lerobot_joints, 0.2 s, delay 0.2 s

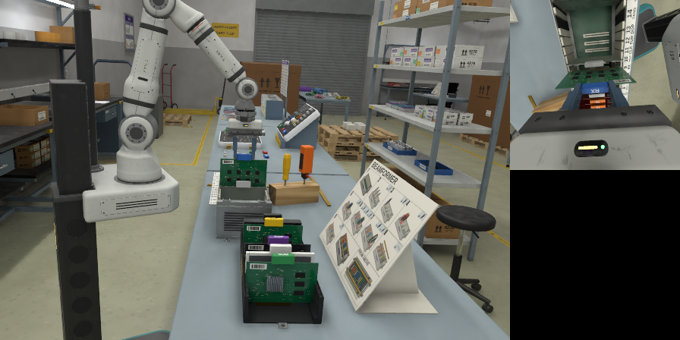R joints 20 5 133 0 42 -86, 386 -119 226, 0 0 -100, -91 42 0, 49. Torso joints 594. Base. Camera -250 -1379 549, 46 85 -26, 88 -46 5
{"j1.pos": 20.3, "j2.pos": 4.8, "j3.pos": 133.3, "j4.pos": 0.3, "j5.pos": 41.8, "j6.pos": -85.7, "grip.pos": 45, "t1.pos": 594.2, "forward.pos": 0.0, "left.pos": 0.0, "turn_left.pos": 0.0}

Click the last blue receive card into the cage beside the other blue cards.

{"j1.pos": 20.2, "j2.pos": 8.9, "j3.pos": 135.2, "j4.pos": 0.3, "j5.pos": 35.7, "j6.pos": -85.7, "grip.pos": 36, "t1.pos": 594.2, "forward.pos": 0.2, "left.pos": 0.0, "turn_left.pos": 0.0}
